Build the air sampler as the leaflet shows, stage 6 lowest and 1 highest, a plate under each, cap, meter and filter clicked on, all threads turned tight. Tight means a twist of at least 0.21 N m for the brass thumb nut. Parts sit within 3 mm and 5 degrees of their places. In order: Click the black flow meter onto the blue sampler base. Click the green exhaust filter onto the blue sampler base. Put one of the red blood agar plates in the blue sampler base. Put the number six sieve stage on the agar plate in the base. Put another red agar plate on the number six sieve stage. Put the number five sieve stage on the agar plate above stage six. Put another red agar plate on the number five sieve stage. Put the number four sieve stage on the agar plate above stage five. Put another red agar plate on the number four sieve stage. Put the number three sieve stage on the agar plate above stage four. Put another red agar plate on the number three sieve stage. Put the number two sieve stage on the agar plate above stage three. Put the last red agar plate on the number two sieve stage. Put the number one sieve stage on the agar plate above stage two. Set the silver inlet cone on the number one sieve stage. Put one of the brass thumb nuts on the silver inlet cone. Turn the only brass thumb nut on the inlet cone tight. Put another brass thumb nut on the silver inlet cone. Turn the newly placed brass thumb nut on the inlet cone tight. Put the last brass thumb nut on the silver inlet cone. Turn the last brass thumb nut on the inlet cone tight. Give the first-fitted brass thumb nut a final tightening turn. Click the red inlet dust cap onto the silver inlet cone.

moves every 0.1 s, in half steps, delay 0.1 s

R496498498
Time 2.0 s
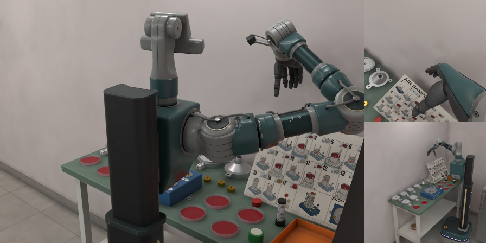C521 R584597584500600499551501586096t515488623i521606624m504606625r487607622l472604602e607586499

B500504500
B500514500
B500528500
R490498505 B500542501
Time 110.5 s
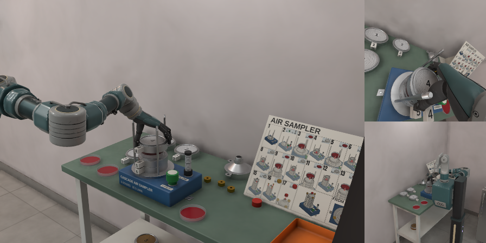C521 R470652598499600499592501540096t515498625i521616617m504616619r487613618l472611597e423599509

hold
hold
hold
hold
R496502502
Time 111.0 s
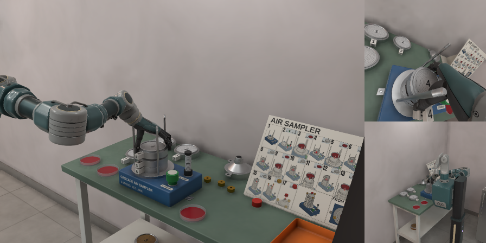C521 R470658598500600499592501540096t515498625i521616616m504616620r487612618l472611597e423598509

R494508502500498500500
R494512500
R496512498t499517502i499493503m501490502r500498501
Rt500506501i500498501m500497501r500499500
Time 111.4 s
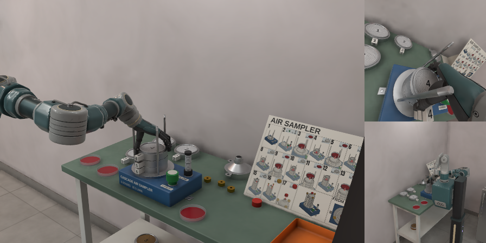C521 R469660599500600499591501540096t515498625i521616616m504616619r487613618l472611597e423598510

R496504498500500500500t500499500i500501500m500501500r500501500
R498504500t500499499i500501499m500501499r500502499l500502499
Rt500498499i500502498m500502498r500502498l500503498
Rt500498499i500502498m500502498r500503498l500503497
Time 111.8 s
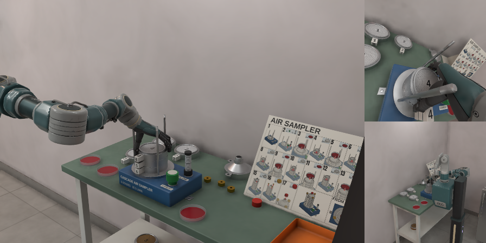C521 R469660598500600500591500541096t516495625i521618616m504618619r487614618l472612597e423598509

Rt500494497i500507495m500505496r500507495l500504496
Rt501482492i500508494m500505496r500509494l500504496
Rt500481491i500506496
Rt500483492i500502500
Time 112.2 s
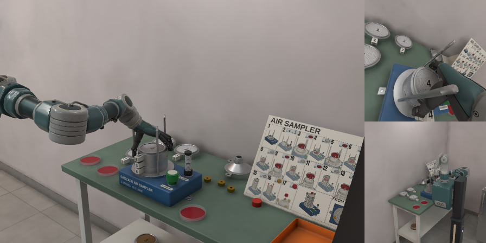C521 R469661599500600499591501540096t516489622i521624611m504622615r487620613l472614595e423598510

Rt498491495i500498502l499504497
Rt499495497i500496503
Rt499497498l499504496
Ri500499501
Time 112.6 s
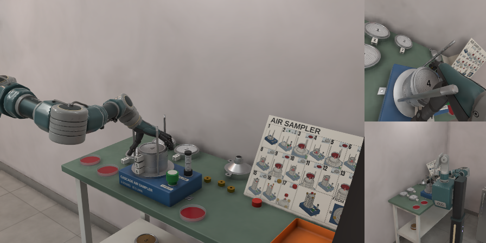C521 R469661599500600499591501540096t515472614i521624611m504624614r487624610l471618591e423598510

Rl500501499
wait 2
R496472498
R496440498
R496412500
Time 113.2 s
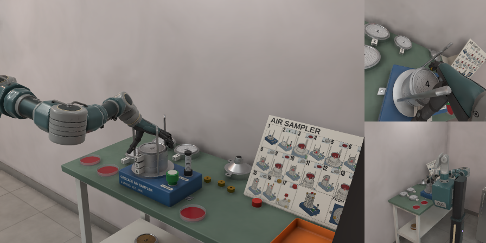C521 R469657598500600499591500541096t515470613i521623612m504624614r487624610l471620589e423598509

R498398500t500502501i500498502m500497502r501498502l501497503
R498392498500502500500t500507504i500492506m500492506r501492506l501492507e502506504
R500392496500508500500t500511507i500488508m500488508r500488508l501489509e509504509
R509396483500520500500i500487508m500488508r500488508l500489509e511500511
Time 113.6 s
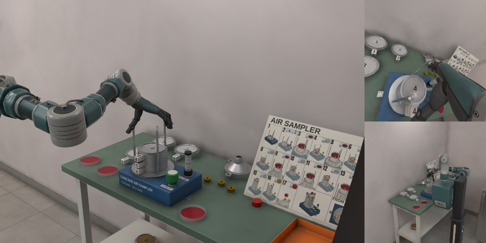C521 R469636598500600500592500539096t515474615i521619616m504619617r488619614l472615594e422598509

R522408464500530500500t500506504i500488507m500488506r500489506l500492506
R540430443500536500500t500503502i500496503m500496503r500496503
R551456426500536500500t500504502i500495502m500496502r500496502l500497502
R558482416500536500500t500507503
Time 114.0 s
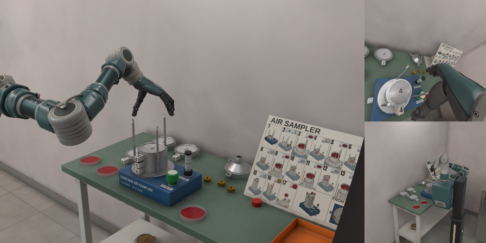C521 R476619590500600500598500518096t515482620i521608623m504608624r488608621l472605602e424598511

R560502412498536500500t500505500i500494502m500495501l500499501
R558520416498536500500t501499500i500501500m500499500e487512487
R556534418500538498500t501505502i500500501m500499500
R553546424500538498500t500515505i500495502m500497501
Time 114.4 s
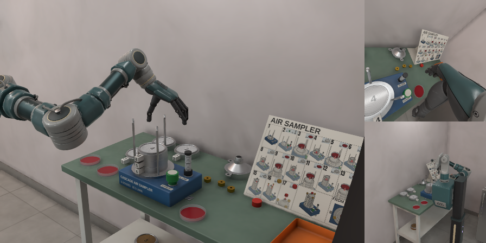C521 R487620574499600500600501496096t515488622i521603625m504604625r488606622l472604602e421599508

R551556426500536500500t500502501i499500500m500501500
R546566435500536500500i500502499
R542574439500536498500t500493498e498502498
R536582447498536498500e502506504
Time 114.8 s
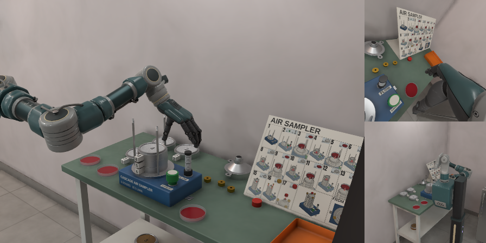C521 R499631558499600501595501469096t515492624i521603625m504605626r488606622l472604603e419600506

R533588454498536498500i500503499
R528594464500536498500
R520600471500536498500
R514600477500536500500
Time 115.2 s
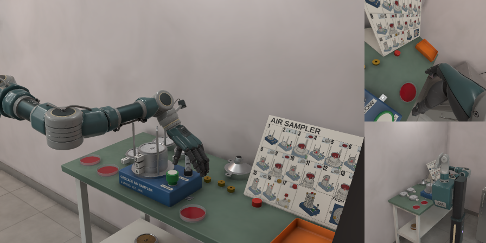C521 R507653547500600500582500442096t515489623i521603625m504605625r488606622l472604603e421600507

R509598485500536500500
R503582492500530500500
R500562496500522498500
R498532498500512498500
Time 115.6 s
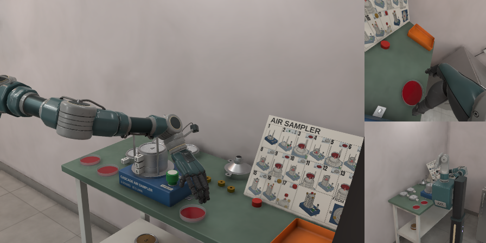C521 R509672544500600500566500425096t515489623i521603625m504605625r488606622l472604603e427597515

R496510500
hold
hold
R498518504
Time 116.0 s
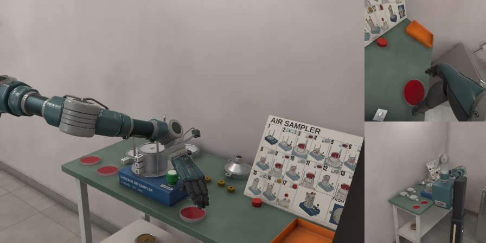C521 R509675544500600500563500423096t515489623i521603625m504605625r488606622l472604603e429596517

R501540508
R501552508
R498550504
R496540500
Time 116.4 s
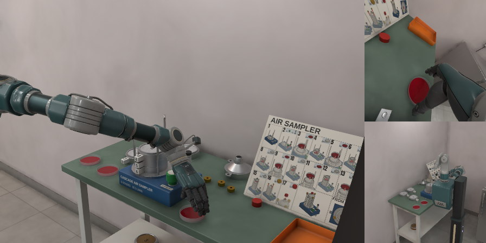C521 R509684545500600500563500423096t515489623i521603625m504605625r488606622l472604603e431596521

R496528500t500501500i500498500m500497500r500498500l500498501
R496516498t500506501i500493500m500492500r500492500l500494503
R498504500t500508501i500491500m500488500r500489500l500493504
Rt500507501m500495500r500490500
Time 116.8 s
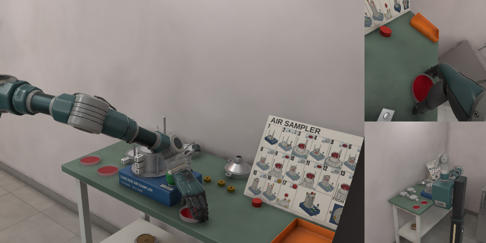C521 R509689545500600500563500423095t515491624i521599626m504602625r488603622l472601604e433597525

R498496500500498500500t500506500m500495500r500496500
Rt500501500i500501500m500499500r500496500l501498501
R496498498500500500500t500506501i500497501m500497500r500495500l501495502
Rt500513502i500493501m500496500
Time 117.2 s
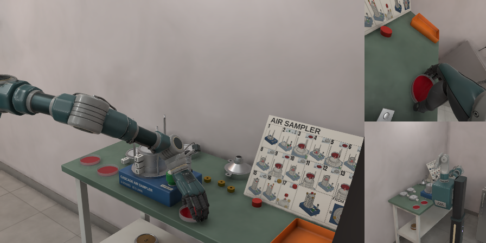C521 R509689545500600500564500423083t515497624i521594625m504596625r488593622l472596607e433597525

Rt500518502i500491501m500495500
Rt500517501m500495500
Ri500492500m500494500
R498494500
R498472500500498500500t499516501r500497500
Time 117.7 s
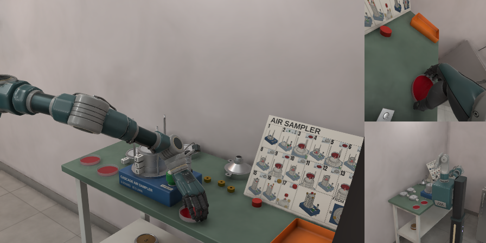C521 R509689545500600500564500423079t516500625i521593626m504595625r488592622l473592608e433597525

R496446500500492500500
R494418500500482500500
R492402503500472500500
R490394507500466500500
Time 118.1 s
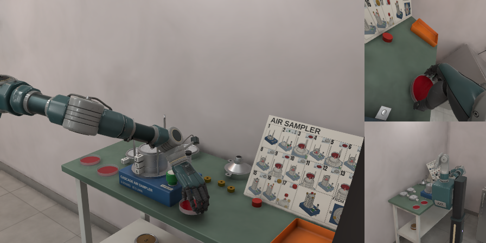C521 R509679546500600500569500427079t516500625i521592625m504595625r487591622l473592608e430596518

R489394511500464500500
R485394519500464500500
R482396523500464500500e474512472
R476398530500464500500
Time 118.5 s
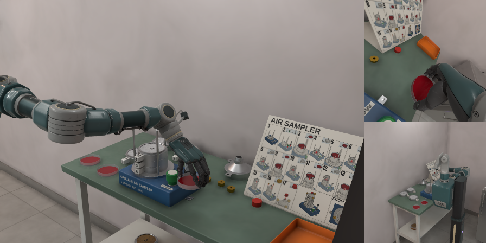C521 R507657548500600500585500447079t516500625i521592625m504595625r487591622l473592608e422597508

R471402538500466500500
R463408549500466500500
R458418555500464500500
R454428563500464500500
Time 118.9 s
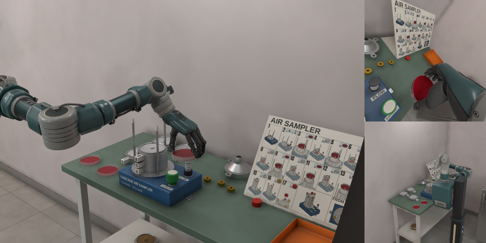C521 R502637556500600500595500470079t516500625i521592625m504595625r487591622l473592608e418598505

R449438572500464500500t498516501i499492501m501494500r501497500e509504509
R443450578500466500500e513502513
R440462582500466500500e515498517
R438476587500464502500e515492515
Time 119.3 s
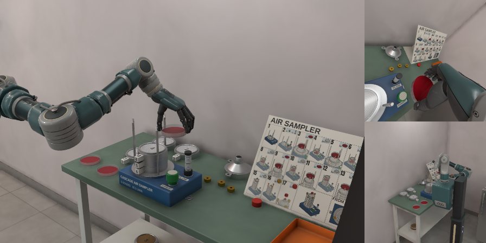C521 R493625568501600500600499492079t515499625i521592626m504595625r488591622l473592608e420598506

R438486589500464502500e518494521
R438498587500466500500
R440504584500466500500
R447508570500472502500
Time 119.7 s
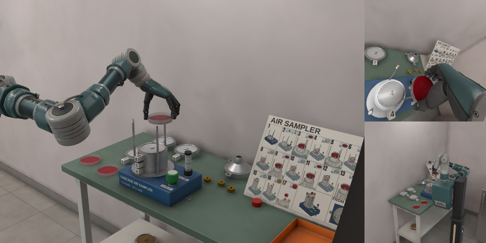C521 R479621589501600499598500521079t514499625i521592626m504595625r488591622l473592608e424597510

R460504553502478500500
R478502528502488500500t500516501m500494500
R491500509
hold
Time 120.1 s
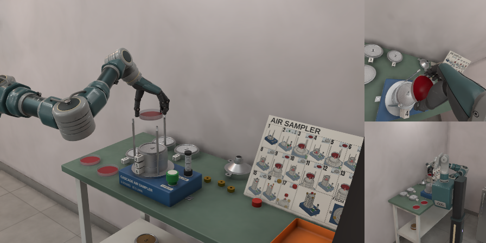C521 R471622600500600500593500537079t514499625i521592626m504595625r488591622l473592608e426595514

hold
R498522504502500502500
R501548508
R500572506502500502500
